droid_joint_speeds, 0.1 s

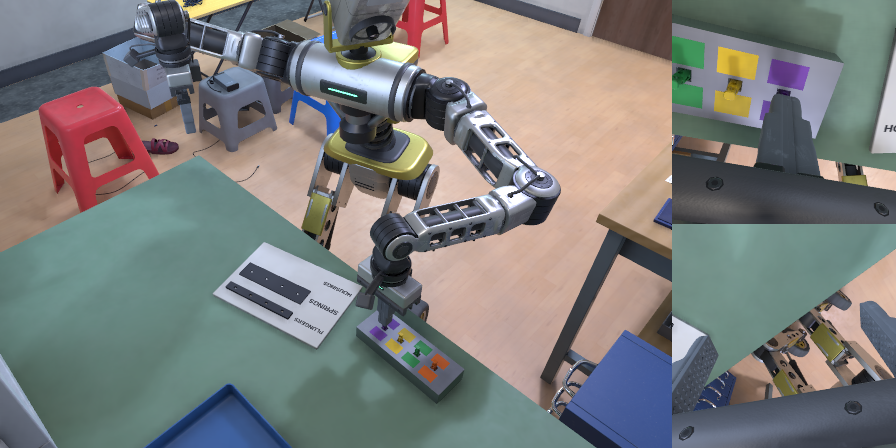R joints 124 66 -89 118 -62 111 -80, 323 -272 258, 0 0 -100, -68 -74 0, 110. L joints 80 55 -78 94 -96 94 22, 472 290 62, 1 0 -100, -29 -96 0, 0. Torso joints 304. Base. Camera 1056 518 879, -64 -36 -68, -49 87 -1

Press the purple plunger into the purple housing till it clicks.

[0.01, 0.00, 0.00, 0.00, 0.01, 0.01, 0.00, 0.00, 0.05, 0.00, 0.02, 0.01, 0.03, 0.06, 0.01, 1.00, -0.003, 0.000, 0.000, 0.00]
